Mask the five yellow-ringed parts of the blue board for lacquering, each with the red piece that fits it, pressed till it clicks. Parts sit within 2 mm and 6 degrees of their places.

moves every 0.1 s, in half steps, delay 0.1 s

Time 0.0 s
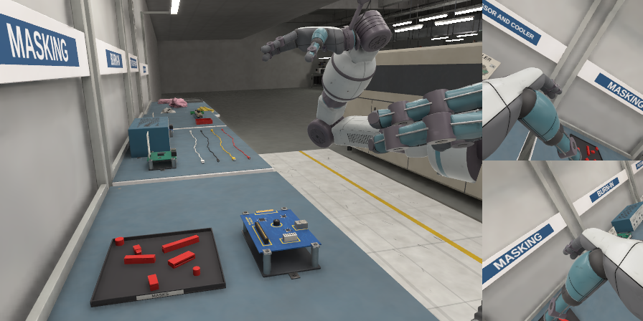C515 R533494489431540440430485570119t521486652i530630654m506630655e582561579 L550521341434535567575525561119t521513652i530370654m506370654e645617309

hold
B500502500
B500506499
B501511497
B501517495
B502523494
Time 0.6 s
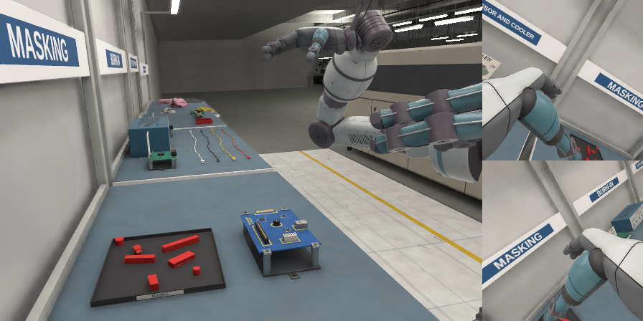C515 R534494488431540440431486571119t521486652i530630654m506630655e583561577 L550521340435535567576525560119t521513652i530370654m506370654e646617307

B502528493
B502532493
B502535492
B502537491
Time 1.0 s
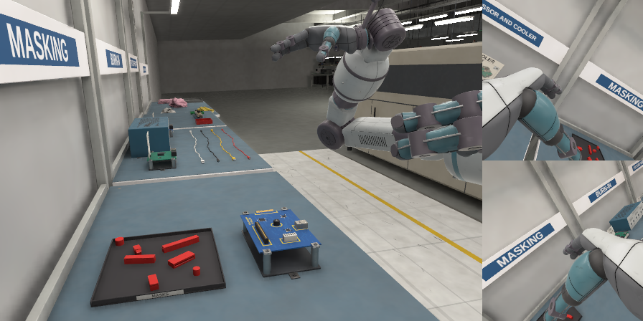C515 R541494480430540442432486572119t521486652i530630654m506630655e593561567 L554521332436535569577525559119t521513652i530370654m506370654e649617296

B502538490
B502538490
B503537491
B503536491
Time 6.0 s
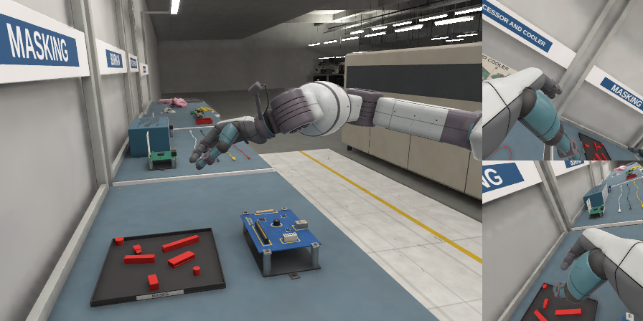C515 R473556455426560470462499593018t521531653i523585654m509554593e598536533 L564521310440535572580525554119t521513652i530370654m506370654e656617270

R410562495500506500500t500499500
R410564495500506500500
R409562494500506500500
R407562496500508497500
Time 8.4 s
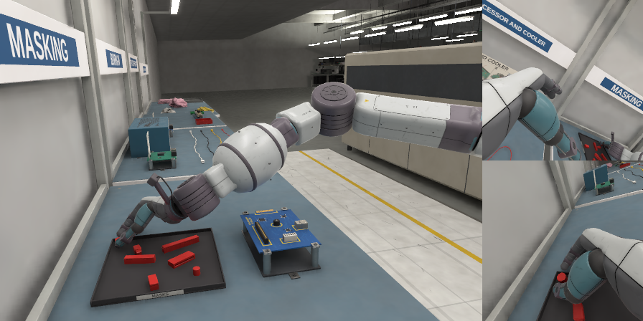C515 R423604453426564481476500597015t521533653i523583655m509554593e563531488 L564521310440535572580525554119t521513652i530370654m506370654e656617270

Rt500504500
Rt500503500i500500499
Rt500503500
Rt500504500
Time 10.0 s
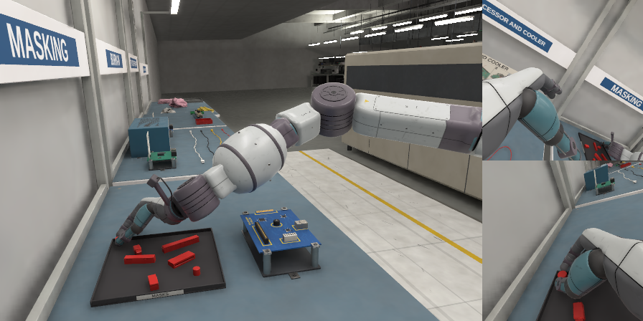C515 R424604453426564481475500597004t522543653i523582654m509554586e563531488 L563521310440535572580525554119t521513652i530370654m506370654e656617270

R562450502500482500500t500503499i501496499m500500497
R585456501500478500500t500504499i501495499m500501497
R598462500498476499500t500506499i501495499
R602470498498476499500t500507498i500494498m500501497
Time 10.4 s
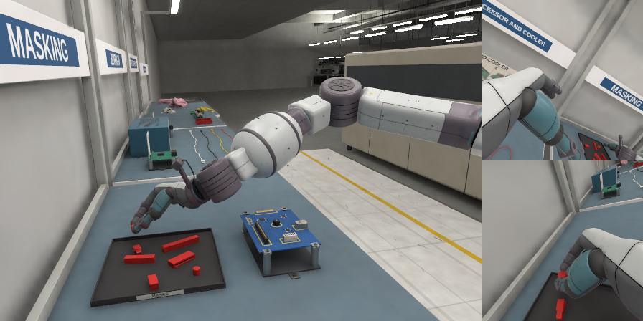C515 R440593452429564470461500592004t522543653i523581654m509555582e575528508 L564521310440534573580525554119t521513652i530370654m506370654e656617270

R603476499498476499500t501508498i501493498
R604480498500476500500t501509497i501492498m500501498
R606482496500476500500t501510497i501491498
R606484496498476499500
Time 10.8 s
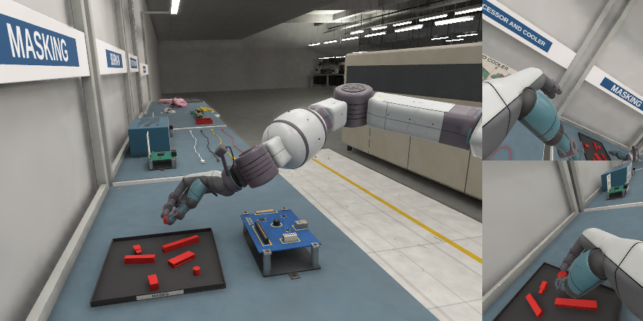C515 R461588451435564460447499585004t522544652i523581654m509556579e591535527 L564521310440534573580525554119t521513652i530370654m506370654e656617270

R607484497498476499500m500500499
R607486497498476499500
R607488497498476499500
R606490496498476499500e589594548
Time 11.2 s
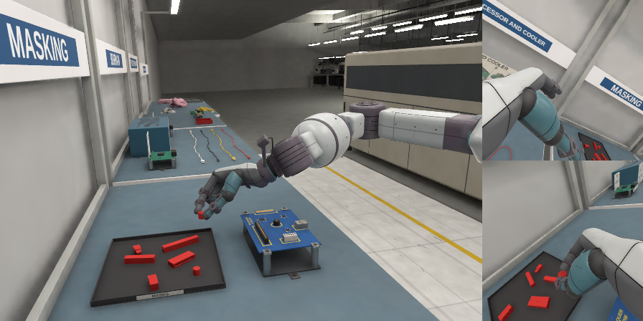C515 R483585450442564450435500576004t522544652i523581654m509556579e609552541 L564521310440535573580525554119t521513652i530370654m506370654e656617270

R606490496500476500500e592588543
R606492496500476500500
R604496498498476499500
R600496497498476499500
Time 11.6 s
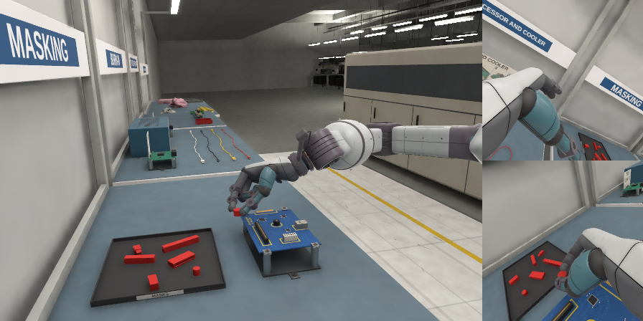C515 R502584449449565443425499566004t522544652i523581654m509556579e623565547 L564521310440535573580525554119t521513652i530370654m506370654e656617270

R590500497500476500500e583564514
R574506499500478500500e574544513
R554514499498484499500
R534516500498490499500
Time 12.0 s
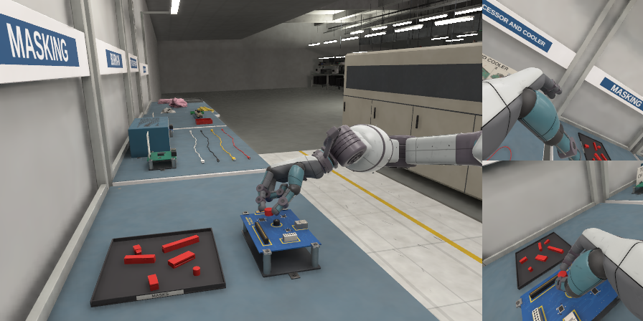C515 R520584449458565436416499554004t522544652i523581654m509556579e639578550 L564521310440535573580525554119t521513652i530370654m506370654e656617270

Rt501507498i501492498
R504504501t501503499i501496499
R500500500t500502499i500497499m500500501
Rm500500502
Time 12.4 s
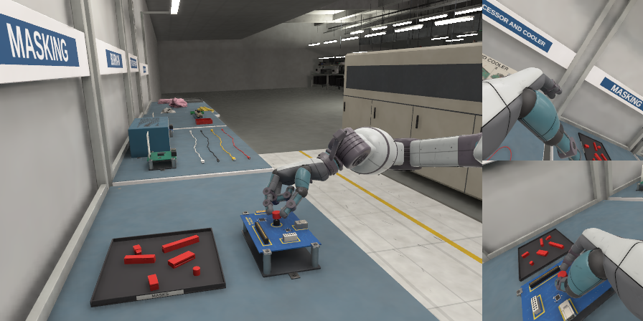C515 R523586448460565435414500552005t522543653i523581654m509556579e644581551 L564521310440535572580525554119t521513652i530370654m506370654e656617270

R499500502
R499504504m500499502
R499508504
R500508503
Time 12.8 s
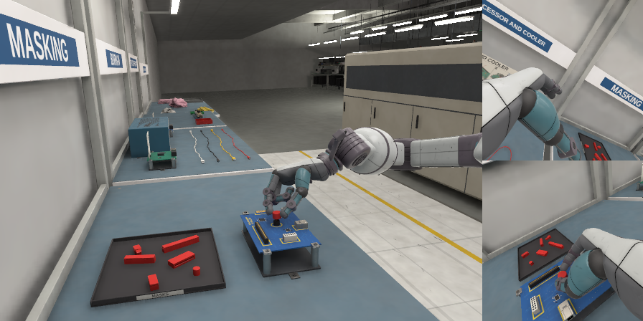C515 R523586449460565435414500552005t522543652i523581654m509555581e644581551 L564521310440535572580525554119t521513652i530370654m506370654e656617270

R500508503
R500508500502500501500
R500508500
R500508500
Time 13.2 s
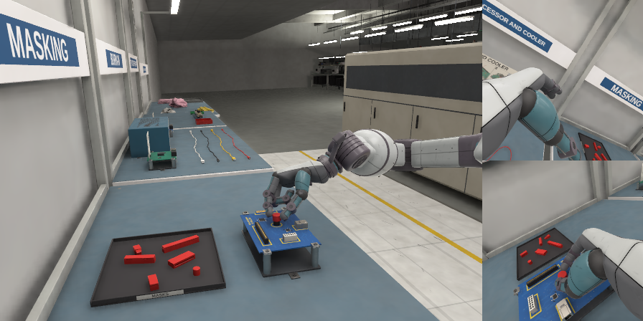C515 R523588449460565435414499552005t522543652i523581654m509555581e645582551 L564521310440535572580525554119t521513652i530370654m506370654e656617270

R500512500
R500514500
R500510500
hold
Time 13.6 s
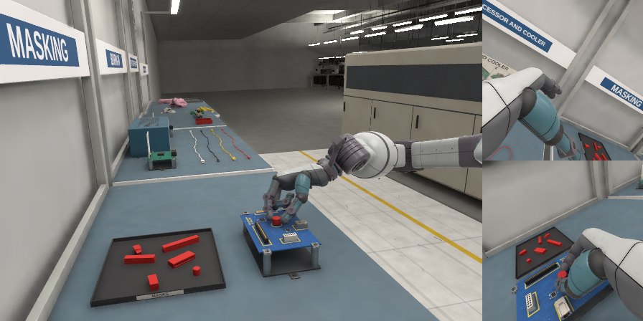C515 R523590449460565435414499552005t522543652i523581654m509555581e646582551 L564521310440535572580525554119t521513652i530370654m506370654e656617270

Rt501504500
Rt501505499i501495499
R500502500t501507498i501494499m500501499
Rt500504499i500497500
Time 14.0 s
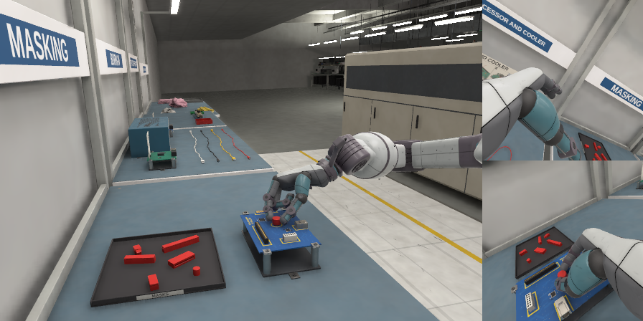C515 R523590449460565435414499552004t522543653i523581654m509555581e646582551 L564521310440535572580525554119t521513652i530370654m506370654e656617270

Rt499500500i499500500m500499500
Rt500499500i500501500m500499501
Rt500499500
Rt500498500i500501500
Ri500501500
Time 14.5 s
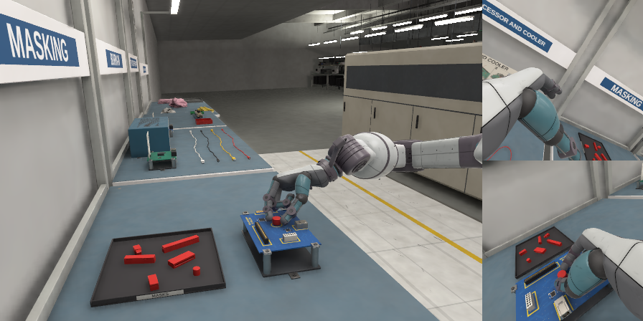C515 R523590449460565435414499552007t522541653i523582654m509555581e646582551 L564521310440535572580525554119t521513652i530370654m506370654e656617270

Rt500498500i500502500
Rt500495500i500502500m500500504
Rt500493500m500500507
Rm500500508
R500494500t500494500i499503500m500500506
R500486500i499502500
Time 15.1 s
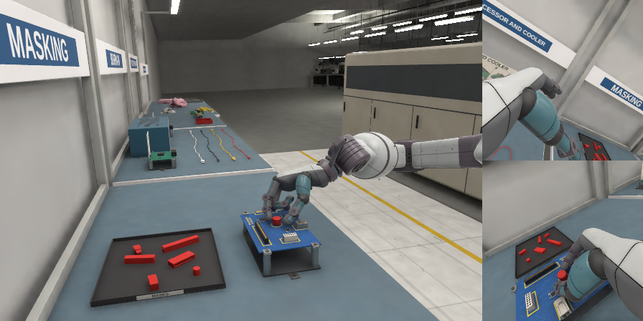C515 R523590449460565435414499552015t522534653i523585654m509554588e646582551 L564521310440535572580525554119t521513652i530370654m506370654e656617270

R507478497i499500500m500500503
R517478493
R525486488
R528496485
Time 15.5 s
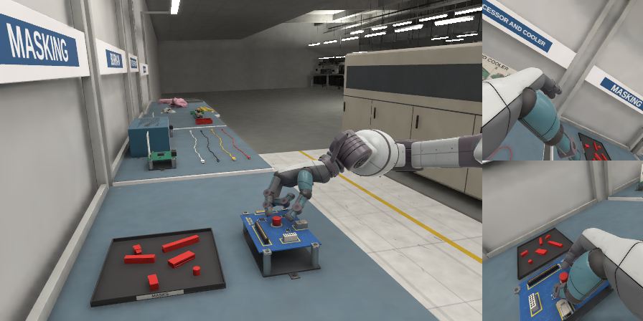C515 R525586448460565435414499552019t522531653i522586654m509554593e646583551 L564521310440535572580525554119t521513652i530370654m506370654e656617270

R522506489
R512514494
R503518500e509496504
R500524500e506496502
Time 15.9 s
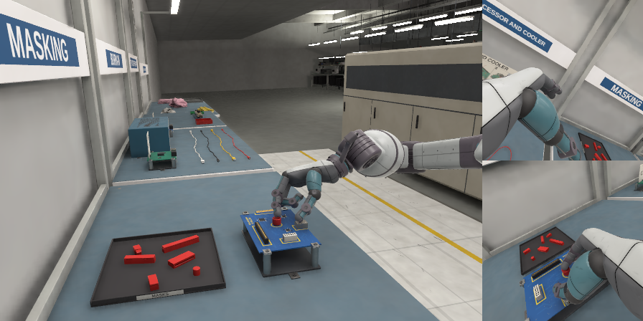C515 R529587446459564435414498552019t522531653i523586654m509554593e648584551 L564521310440535572580525554119t521513652i530370654m506370654e656617270

R500530500
R498536499
R498538499i498500501
R497538498
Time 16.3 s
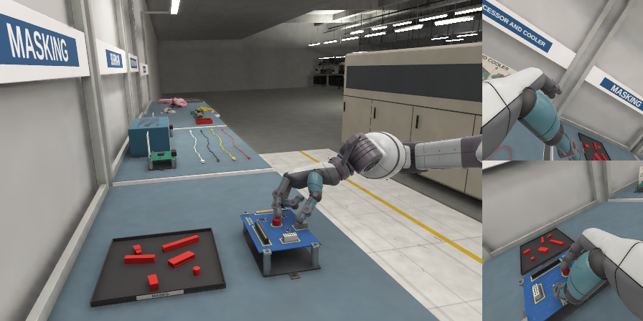C515 R529588447458564435414496552019t522531653i525586654m509554593e649584551 L564520310440534572580525554119t521513652i530370654m506370654e656617270

R495532497
R495518497i495500500
R495502497
R494490498i495500500
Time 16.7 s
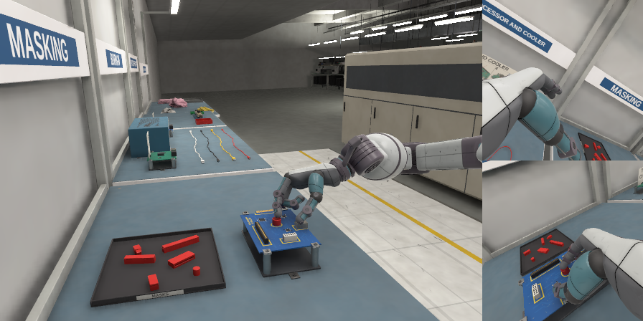C515 R529588447458563435415495552019t522531653i524586655m509554593e649585551 L564521310440535572580525554119t521513652i530370654m506370654e656617270

R497484498i496500500
hold
Ri500499499
hold
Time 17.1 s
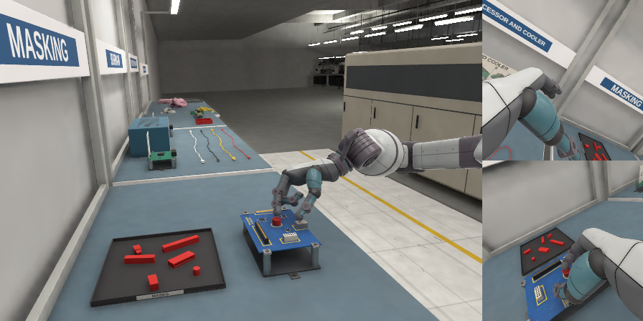C515 R529585446460565435414498552019t522531653i522586655m509554593e647583551 L563521310440535572580525554119t521513652i530370654m506370654e656617270

hold
R477478501501506498500t499502500i500497500
R452460503503512495500t500501500i500499500e435452498
R420466502506518495500t500505499i500496499m500500498e409426494
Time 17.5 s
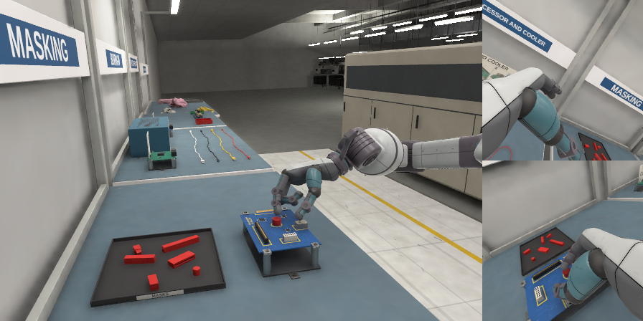C515 R528584447459565436415499553018t522531653i523585655m509554593e645582551 L564521310440535572580525554119t521513652i530370654m506370654e656617270

R397490503509522494500t500501500i500498500m499500500
R386508505509522494500
R385518507506522495500t500504499i500496499m500500498
R387526508506522495500t500501500i500500501m500500501
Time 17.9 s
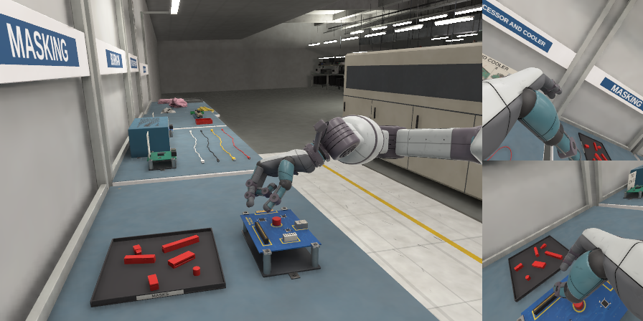C515 R505581448454570445424500565015t521533653i523582655m508554592e621562546 L563521310440535572580525554119t521513652i530370654m506370654e656617270

R388530506508522496500t500502500i500498500m500500501
R389534505508522496500t500498501i500502501
R392538504506522495500t500499501i500501500
R400540503505520496500
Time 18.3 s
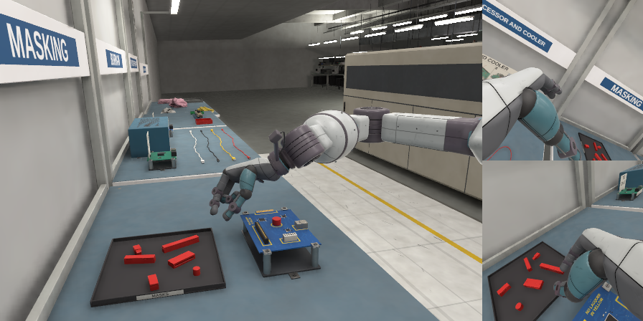C515 R485586449450573454433500574012t522535653i523581655m508554593e607549540 L564521310440535572580525554119t521513652i530370654m506370654e656617270

R414542503505518496500e426444438
R438542501504514498500
R460540498502510497500
R481524499
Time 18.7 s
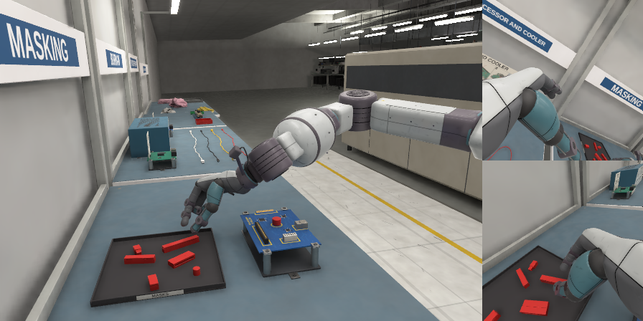C515 R466596450447576462442500582014t521534653i523582655m508554593e590536526 L563521310440535572580525554119t521513652i530370654m506370654e656617270

hold
R502502501
hold
hold
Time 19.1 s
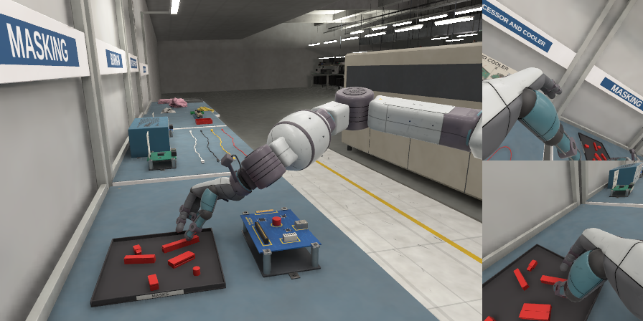C515 R465598450447577463443501582014t521534653i523582655m508554593e589535525 L564521310440535572580525554119t521513652i530370654m506370654e656617270

hold
R495512497
R491524496
R489528495
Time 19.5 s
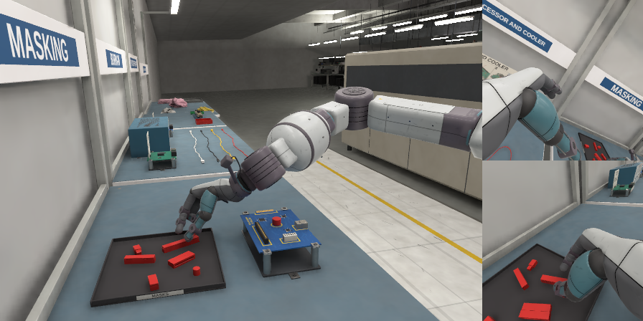C515 R464600449447577463443501582014t521534653i523582655m508554593e588535524 L564521310440535572580525554119t521513652i530370654m506370654e656617270

R491524496t500503500i500498500
R495516497t500506500i500495500
R497512498i501495500
Rt499505500i500494500
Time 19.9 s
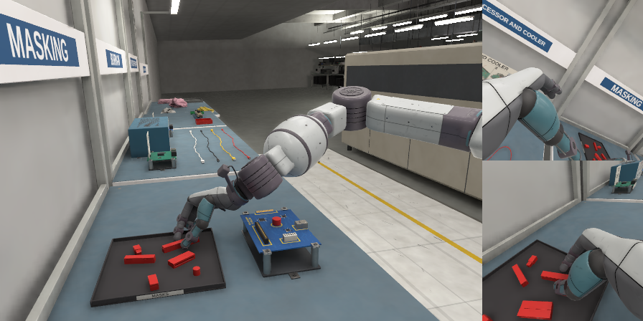C515 R463603448447577463443501582009t522537654i523579655m508554593e586535523 L564521310440535572580525554119t521513652i530370654m506370654e656617270

R498506499502500501500t499505500i501495500
Rt499505500i501494500
Rt499506500i501494500
Rt498503499i500497499
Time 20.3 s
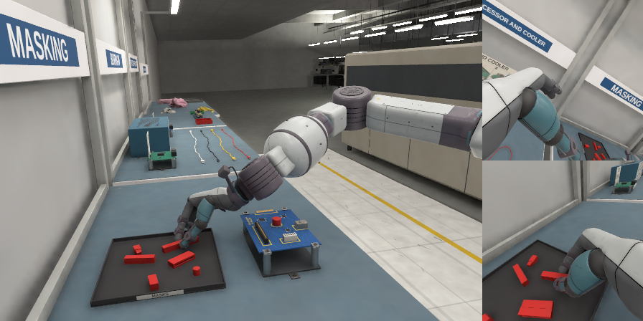C515 R463603448447576463443500582002t523541654i524573656m508554593e586535522 L564521310440535572580525554119t521513652i530370654m506370654e656617270

Rt499508497i501494497m500500498
R499504502t499512496i501490496m500499496
R504486501500494500500t500513495i502489496
R511464498500486500500t499512496m500500496
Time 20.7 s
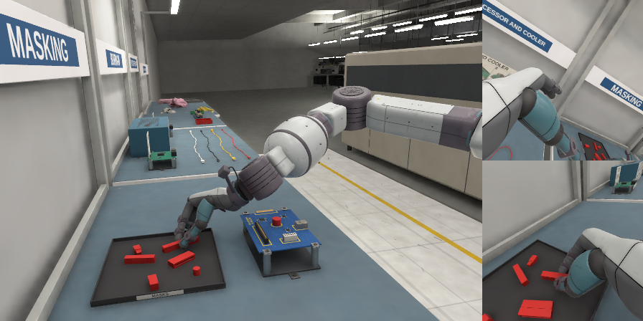C515 R463604448447577463443500582000t523543653i524572655m508554590e586535522 L564521310440535572580525554119t521513652i530370654m506370654e656617270

R525448496500474500500t500510497i501490497m500500496
R539446493500466500500t501506499i501494499m500500496
R549456493500462500500t501505499m500500496
R553464491499462502500t501507498i501493498m501500496
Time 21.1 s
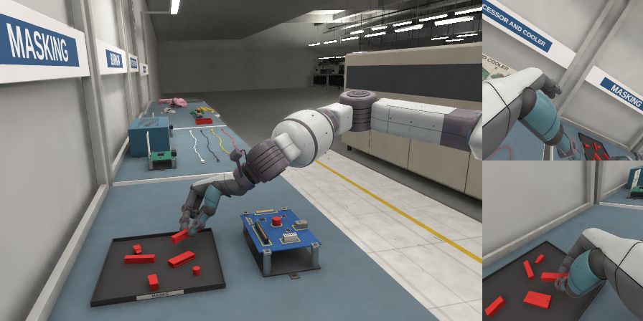C515 R470593446457577453426500568000t522543653i524572655m508554585e596540532 L564521310440535573580525554119t521513652i530370654m506370654e656617270

R554470489497462500500t501508498i501492497m501500496
R557474489498460499500t502510498i501491497
R557476489498460499500t502511497i502490497m500501498
R558478487497460500500t502512496i502489496m500501498
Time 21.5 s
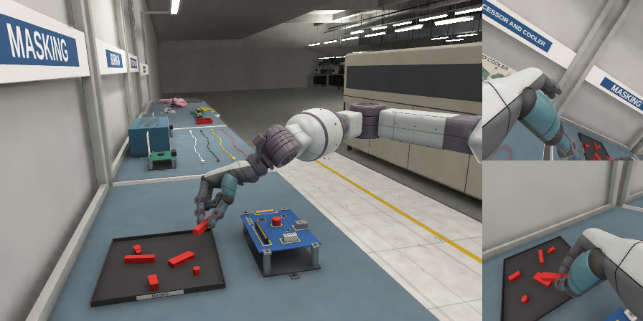C515 R481588444469577444413500549000t522543653i524572655m509554581e605547538 L564521310440535573580525554119t521513652i530370654m506370654e656617270

R558480487497460500500m500501498
R558484487500460500500m500501499
R558486487500462500500t502511497e531528515
R556488486498462499500e528522512
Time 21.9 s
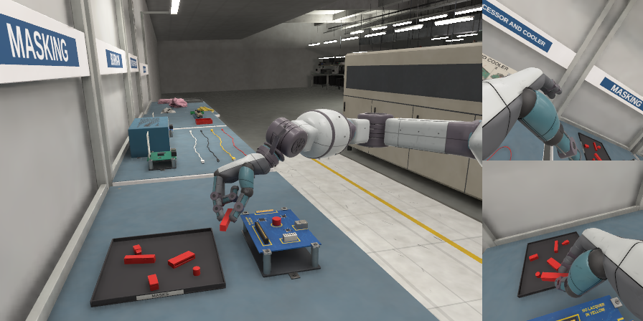C515 R495584441486577437402499520000t522543653i524572655m509555579e615558544 L564521310440535573580525554119t521513652i530370654m506370654e656617270

R555492488498460499500e524516512
R552496488498460499500e519516508
R545502488498464499500e512518504
R537500489498470499500e506508502
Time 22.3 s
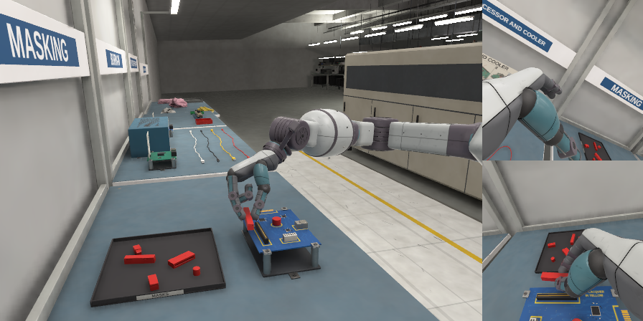C515 R506583438503577436400499494000t522543653i525572655m509556579e619561546 L563520310440535572580525554119t521513652i530370654m506370654e656617270

R529510494500476497500e504506501
R520518497500484497500e502502501
R507508497t502510497i501491497
Rt502509498i501492498
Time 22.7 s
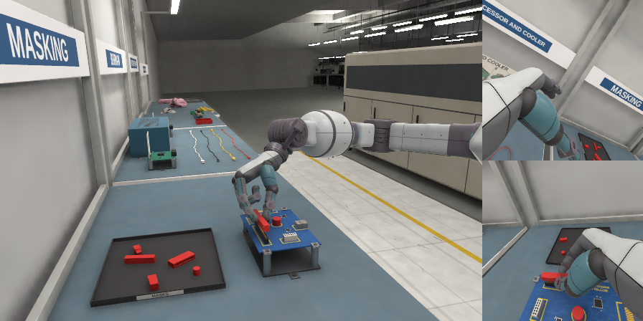C515 R511584437511576436402500482000t522543653i524572655m509556579e620562546 L564521310440535572580525554119t521513652i530370654m506370654e656617270

R498496499t502507498i501493498
R500500500500498500500t502505499i501495499
Rm500500501
Rt501505499m500500502
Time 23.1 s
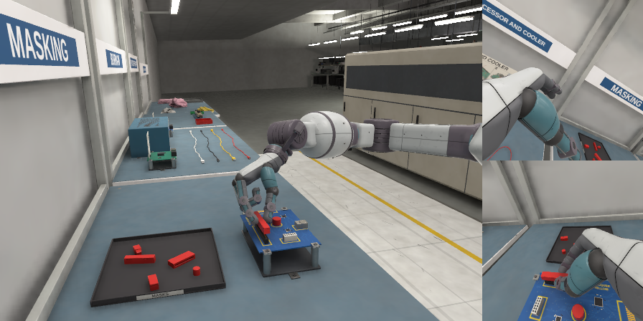C515 R511585437512576436402500481001t523543653i524573655m509556579e620562546 L564521310440535572580525554119t521513652i530370654m506370654e655617270

R500502500500502500500
R501506498500504500500
R505510496502508501500
R505510496
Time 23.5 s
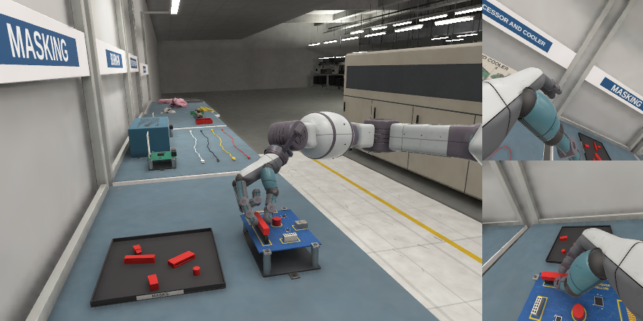C515 R511586437510576436401500484001t523543653i524573655m509556581e620562546 L564521310440535572580525554119t521513652i530370654m506370654e655617270

R504510498
R500510500
R499510502
R500510500
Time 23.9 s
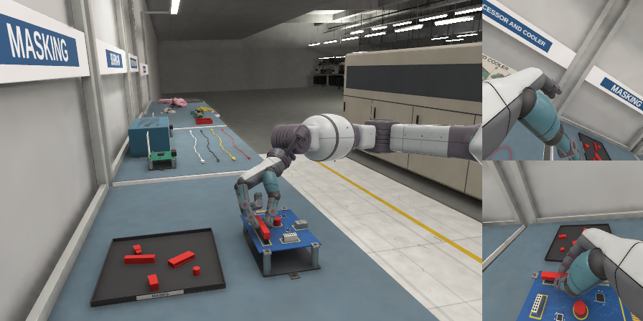C515 R511588436509577436401499485001t523543653i524573655m509556581e621563547 L564521310440535572580525554119t521513652i530370654m506370654e655617270

R500510500
R500512500
R500512500
R500508500
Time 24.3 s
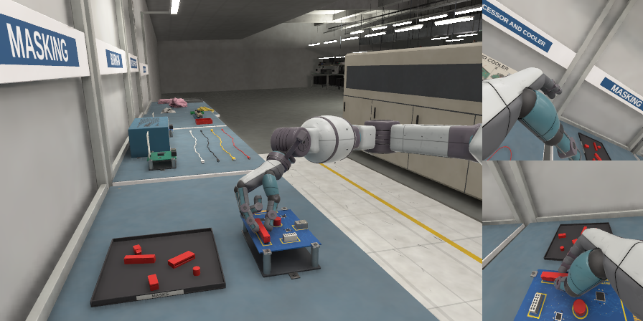C515 R511590436509577436401499485001t523543653i524573655m509556581e621563547 L564521310440535572580525554119t521513652i530370654m506370654e655617270

hold
R500502500t501506498i501493498
Rt501507498i501492497m500500499
Rt500506498i500493498
Rt500502500i500498500m499500500
Rt500499500i500501500m500500501
hold
Rt500499500i500501500
Rt500499500i500501500
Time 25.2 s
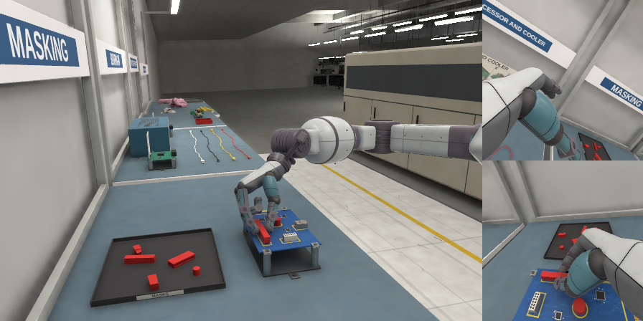C515 R511590436509577436401499485003t523542653i524574655m509556581e621563547 L564521310440535572580525554119t521513652i530370654m506370654e655618270

Rt500497500i500503500
Rt499494500i499506500m500500502
Rt499496500i499505500m500499506
Rt499498500m499501505
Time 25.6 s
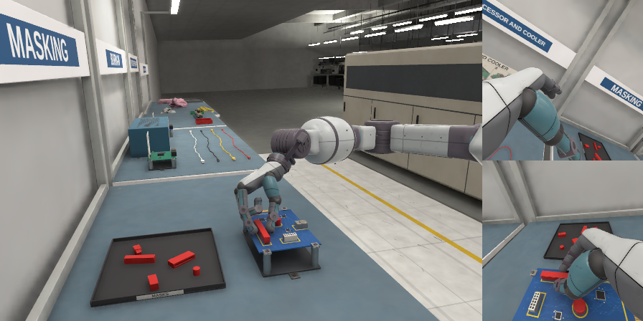C515 R511590436509577436401499485009t523537653i524579655m509555582e621563547 L564521310440535572580525554119t521513652i530370654m506370654e655617270

Rm499499507
Rt499500500m500498505
R500498500t499499500m500499505
R503490500t499498500i499502500
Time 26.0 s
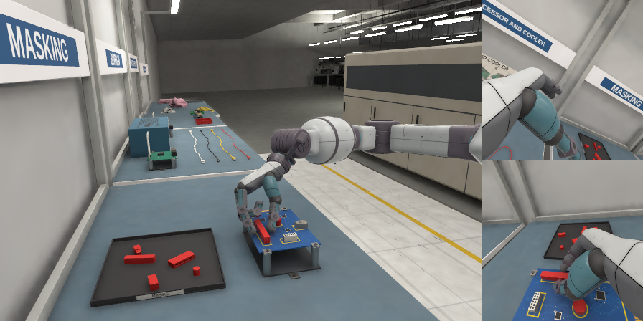C515 R511590436509577436401499485010t522536653i523580655m509554591e621563547 L564521310440535572580525554119t521513652i530370654m506370654e655617270

R506482502i500502500
R515478503
R523480506m500500501
R527490507
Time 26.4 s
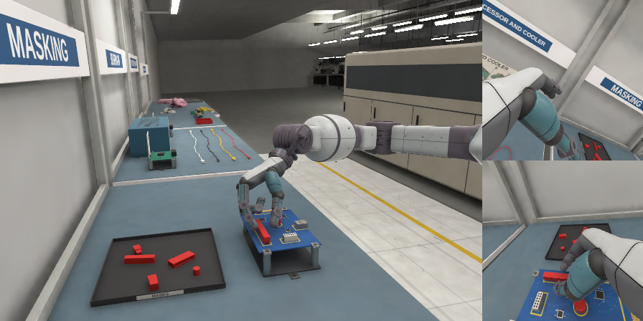C515 R513587437509577437401499485013t521534654i523582655m509554592e622564547 L564521310440535572580525554119t521513652i530370654m506370654e655617270

R525500506
R515510503
R506516502
R500524500
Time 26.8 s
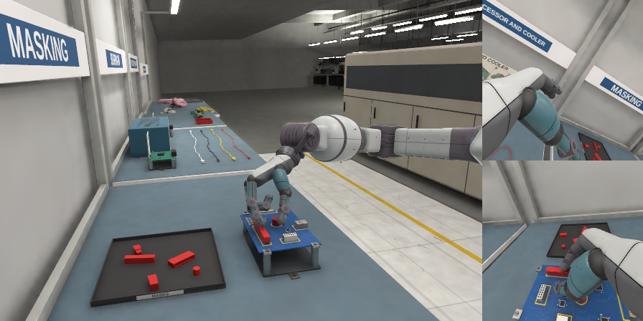C515 R517587438508577436401499486014t521535653i524583655m509554593e626567548 L564521310440535572580525554119t521513652i530370654m506370654e655618270

R500530500i499499500
R501536498i498498499
R501538498
R501542498
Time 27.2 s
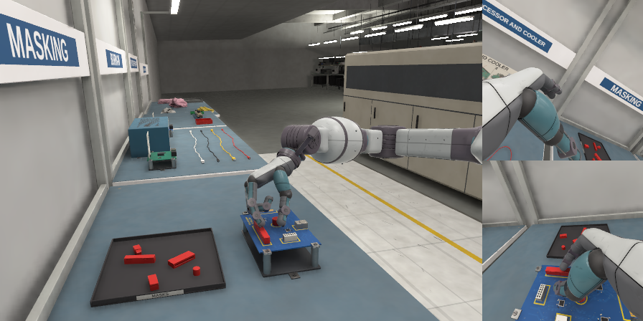C515 R517587438506576435401496486014t521535653i525583655m509554593e627569548 L564520310440534572580525554119t521513652i530370654m506370654e656618270

R501540498i497498500
R501528498
R501514498
R500500497i496497500
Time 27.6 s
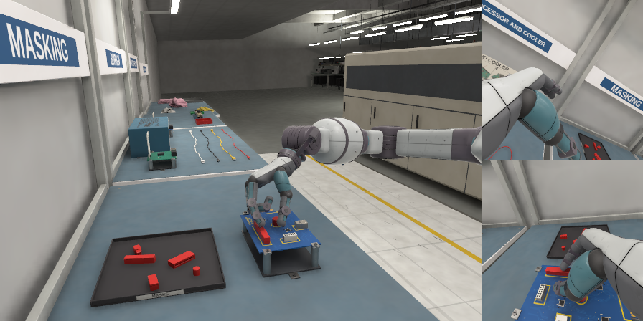C515 R517587438506576435401495486014t521535653i524583655m509554593e627569548 L564520310440534572580525554119t521513652i530370654m506370654e656618270

R500488500
R500488500
Ri499499500
Ri500501500
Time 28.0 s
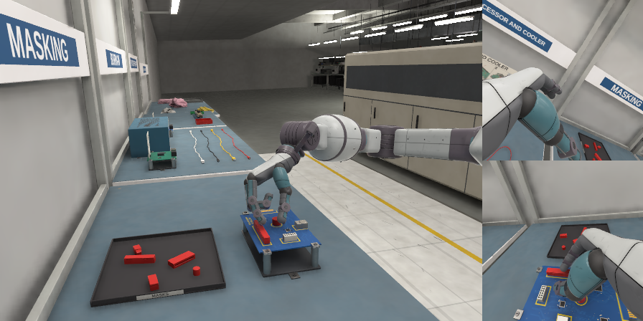C515 R517585438509577436401499485013t521535653i523581655m509554593e626568548 L564521310440535572580525554119t521513652i530370654m506370654e655617270

hold
hold
hold
R476488493498498499500t500498500i500502500
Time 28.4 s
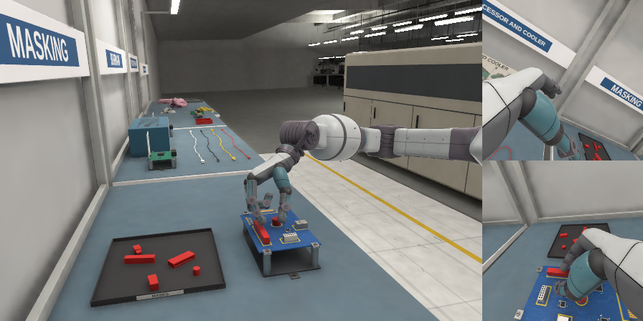C515 R517585438509577437401499485013t521534653i523582655m509554593e625568548 L564521310440535572580525554119t521513652i530370654m506370654e655617270

R449478481498494499500
R422482472498492499500
R407498466497490500500
R398508465496492499500
